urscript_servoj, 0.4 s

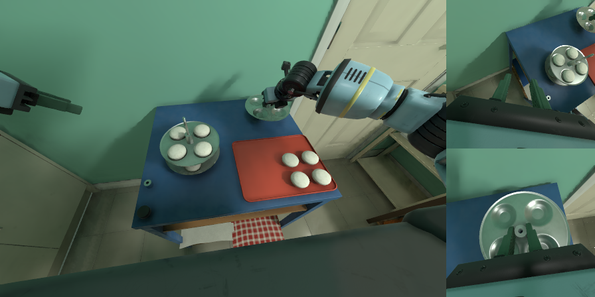R joints 114 43 -89 85 -120 59 -134, 708 -267 869, 60 4 -80, 7 -100 1, 23. L joints 132 72 -84 110 97 -68 2, 549 318 1029, 48 -36 -80, -60 -80 0, 40. Torso joints 356. Base. Camera 206 -10 1249, 60 -8 -79, -13 -99 0
servoj([1.9934, 0.7486, -1.5523, 1.4800, -2.1019, 1.0246, -2.3445]) # right
rq_move(201) # right
servoj([2.3039, 1.2522, -1.4683, 1.9201, 1.7014, -1.1844, 0.0427]) # left
rq_move(163) # left
set_torso([0.356])
set_base([0.000, 0.000, 0.0000])

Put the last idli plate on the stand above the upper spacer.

servoj([2.0741, 0.7374, -1.5078, 1.6675, -2.0190, 1.1180, -2.3913]) # right
rq_move(255) # right
set_base([0.000, 0.000, 0.0001])
